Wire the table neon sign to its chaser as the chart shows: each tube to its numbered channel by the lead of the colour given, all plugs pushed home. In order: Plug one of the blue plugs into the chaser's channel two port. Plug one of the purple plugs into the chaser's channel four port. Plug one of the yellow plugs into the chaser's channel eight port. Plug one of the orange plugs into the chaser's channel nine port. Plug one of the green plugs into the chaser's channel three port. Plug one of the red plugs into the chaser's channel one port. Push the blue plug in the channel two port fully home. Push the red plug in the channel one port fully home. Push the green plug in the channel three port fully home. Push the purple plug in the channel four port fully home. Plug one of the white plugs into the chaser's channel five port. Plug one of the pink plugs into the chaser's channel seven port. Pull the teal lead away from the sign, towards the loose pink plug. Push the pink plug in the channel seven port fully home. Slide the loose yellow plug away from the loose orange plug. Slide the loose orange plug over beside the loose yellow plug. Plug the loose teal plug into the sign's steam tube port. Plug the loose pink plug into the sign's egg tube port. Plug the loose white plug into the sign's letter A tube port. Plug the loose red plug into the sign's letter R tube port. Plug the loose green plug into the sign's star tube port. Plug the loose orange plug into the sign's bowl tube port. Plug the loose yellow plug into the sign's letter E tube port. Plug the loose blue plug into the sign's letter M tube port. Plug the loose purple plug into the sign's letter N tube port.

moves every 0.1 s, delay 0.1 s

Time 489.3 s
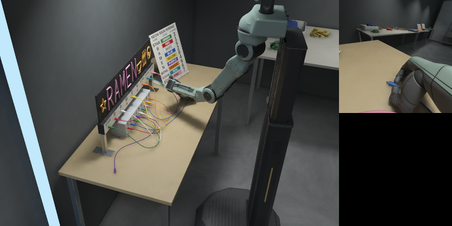C536 R533865797495587549599497517000t522540628i525566630m508553580r487549572e564794702

R501495498t501505499i501496498m500501497r500501497
R504491493500498500500t500502499i500498499
R507488486499496500500t500501500i500499500m500501499r500502499
R511487479499494500500i500498499m500500501r500501500
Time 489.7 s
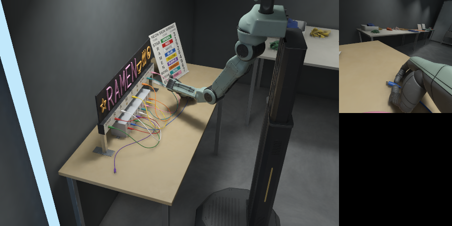C536 R533863796494587548598497518000t523541628i525566630m508554576r487550569e566796700

R514488474500493500500t500502499
R516490469500492499500t501503499i501497498m499500500
R517491464499490499500t501504498m500500499r500500499
R516492459498489499500t501505498i501495497
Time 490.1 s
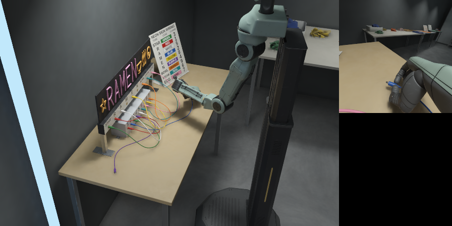C536 R539858785489588546596497528000t523541628i525566630m508554577r487551568e579803687

R512493455498488498500
R506494452498488496500
R499496450498489493500t501507498i501493497
R494498449497489492500r500501500
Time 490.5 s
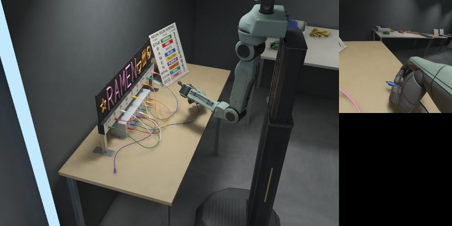C536 R544854765485590541589495545000t523541628i525566630m508554576r487551567e595807670

R491499449497489491500
R490498448497489491500i501492496
R490498448496489492500
R489498449496490493500
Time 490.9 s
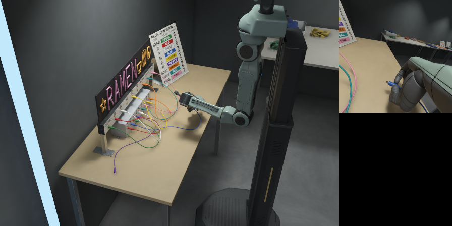C536 R541853742490593536579485559000t523541629i525566631m508554576r487552567e604807665

R485498451497490496500
R481497453498490500500
R476495456500491504500
R471493457501492508500
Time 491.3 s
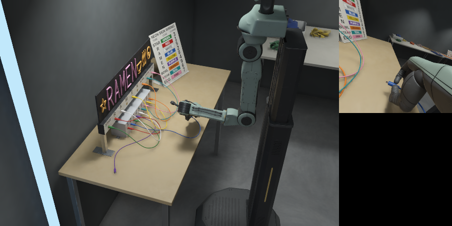C536 R535852720491594533568482571000t523541629i525565631m508554576r487552567e608807665

R468493459501492511500
R467493460501491511500
R466492460501491511500
R466492464501492511500
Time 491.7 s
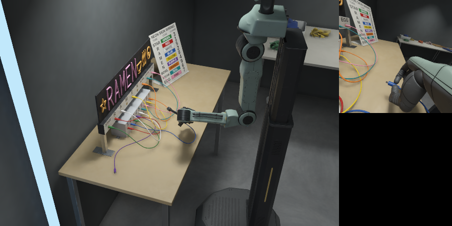C536 R521848702474590534561488578000t523541629i525565631m508554576r487552567e606807667

R465489474501493509500
R462485486500493506500
R459482501499494503500i501493496
R458479513498495500500t500506497i501495497
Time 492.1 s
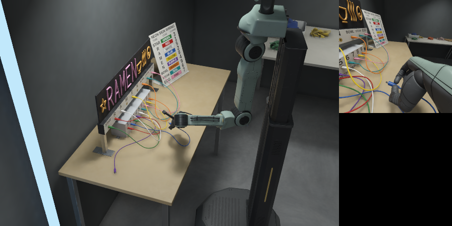C536 R505843690459585532553494584000t523541629i525565631m508554576r487552567e598807666

R457477519498495499500t500505498
R456476522498495499500
R456475522499495499500t501506497i501494497
R456475522499495499500t501507496i501493496
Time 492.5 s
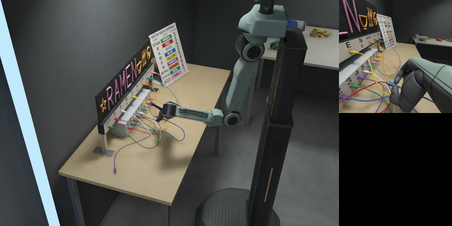C536 R486833697458587527547496588000t523541629i525566631m508554576r487552567e583806664

R456476522499496499500t501508496
R458479522499496498500
R461485519499496499500
R466493516499497500500
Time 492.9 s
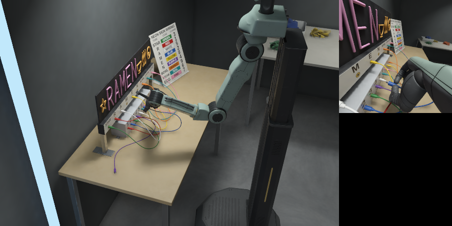C536 R467823707459589522541496591000t523541629i525566631m508554576r487552567e564801666

R474502512500498500500
R481508508
R488509504
R494507502
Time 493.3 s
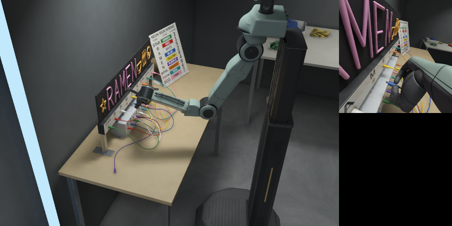C536 R455823713460589520538496593000t523541629i525566631m508554576r487552567e554796668

R498504501t501507497
Rt501505498i501495497m500501499
Rt501503499i501497498m500501500
Rm500500501r500499501
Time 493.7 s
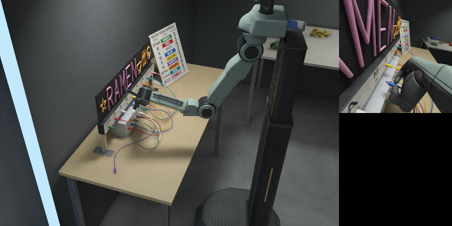C536 R453825713459589520538496593000t523541629i525566631m508554576r487552567e553796668

Rm500499502r500499502
Rt500503498m500499502
hold
hold
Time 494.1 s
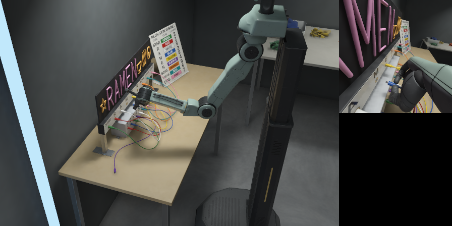C536 R453825713459589520538496593000t523541629i525566631m508553577r487551569e553796668

hold
R498500501
R495500502499499499500
R491499503499497499500
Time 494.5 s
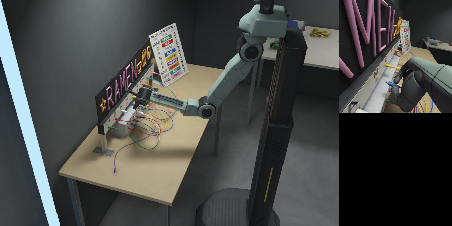C536 R453825713459589520538496593000t523541628i525566631m508553578r487551569e553796668

R488499504499496499500
R488500504499497498500
R490500504
R492499503500499500500
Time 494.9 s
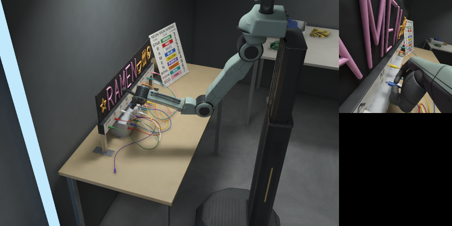C536 R448825715460590517533497594000t523541628i525566631m508553578r487551569e549794670

R495500502
R497500501
hold
hold
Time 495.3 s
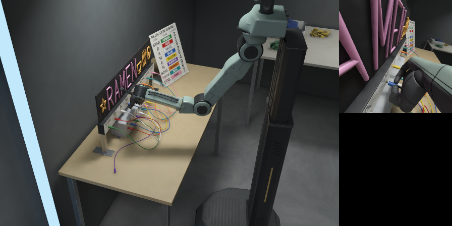C536 R446825716461590517532497595000t523541628i525566631m508553578r487551569e547792670

R499500500
hold
Rt501504499i500496498
Rt502506498i501494497
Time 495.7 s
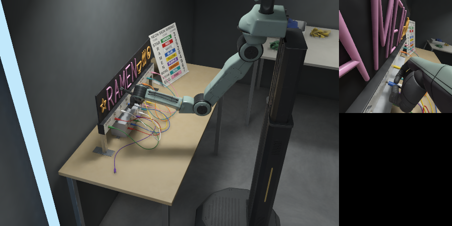C536 R446825716460590517532497595000t523541628i525566631m508553578r487551569e547792670

R499499500t502511496i502490495
R498499500t502510496m500500499r500500499
R497499500t502512494i502488493
R496499499t502513493i502486491m500501498
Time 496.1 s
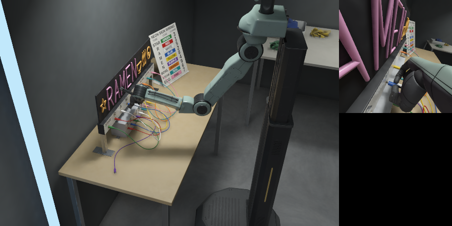C536 R446825716460590517533497594000t523542629i526566631m508553578r487551569e546792670

R495499500t502515492i502484490r500501499
R494499501t503517491i503483489
R492500501t504519489i504481487
R492500501
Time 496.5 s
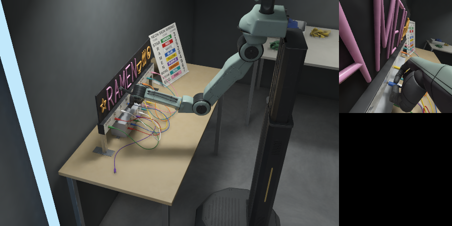C536 R445825716460590517533497594000t522542628i526566632m508554576r487552568e545792670

R492500501
R491500502
R491500502
hold
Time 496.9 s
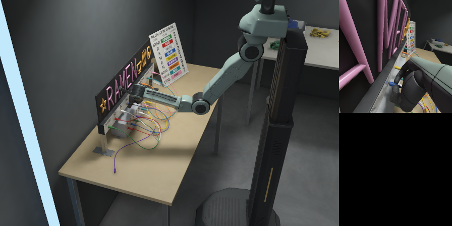C536 R444825716460590517533497594000t521542628i525566632m508554576r487552568e544791670

R497500500
R499499499
R499499499
R499499499
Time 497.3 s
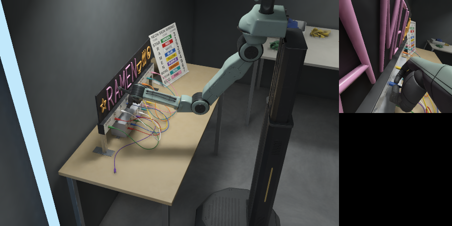C536 R443825716460590517533497594000t522542628i525566632m508554576r487552568e544791670

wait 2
Rt502510496i502490494
Rt499500500i500499500
Rt500499500i500501500
hold
R500501500t501498500i500501500
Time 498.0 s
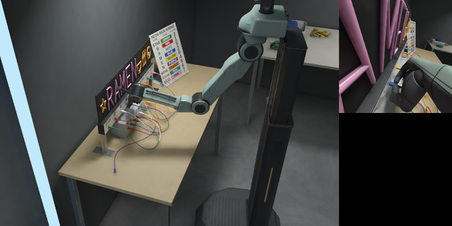C536 R443824716460590517533497594000t522542628i524567632m508554576r487552568e544791670

Rt500498500i500501500
Rt500495500i499506499m500500501r500500501
Rt500492500i499512498m500499506r500498505
Rt500490501i498512499m500500507r500497508
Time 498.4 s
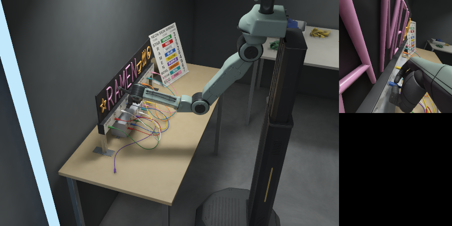C536 R443825716460590517532497595003t522539628i524569632m508554576r487552568e544791670

Rt500493501i499508500m500500507r500497508
Rt500498500m500500507r500499506
Rt500501500m500499506r500500504
hold
